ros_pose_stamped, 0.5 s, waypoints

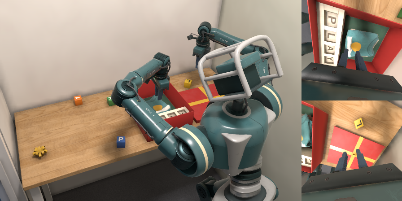R 499 -324 208, 2 0 -100, 31 -95 0, 28. L 463 -3 165, 8 -2 -100, 96 -26 8, 22. Base. Camera -408 766 1033, 61 -50 -61, -63 -78 2
right_pose: {position: {x: 0.4991, y: -0.3239, z: 0.2079}, orientation: {x: 0.988, y: 0.157, z: 0.008, w: 0.001}}
right_gripper: {position: 0.0280}
left_pose: {position: {x: 0.4625, y: -0.0032, z: 0.1651}, orientation: {x: 0.792, y: 0.609, z: 0.025, w: 0.034}}
left_gripper: {position: 0.0222}
base: {forward: 0.0000, left: 0.0000, turn_left: 0.000}

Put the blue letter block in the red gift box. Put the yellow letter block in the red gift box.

right_pose: {position: {x: 0.5051, y: -0.3261, z: 0.2039}, orientation: {x: 0.979, y: 0.203, z: 0.008, w: 0.000}}
right_gripper: {position: 0.0320}
left_pose: {position: {x: 0.4623, y: 0.0124, z: 0.1651}, orientation: {x: 0.799, y: 0.600, z: 0.023, w: 0.028}}
left_gripper: {position: 0.0272}
base: {forward: 0.0000, left: 0.0001, turn_left: 0.000}
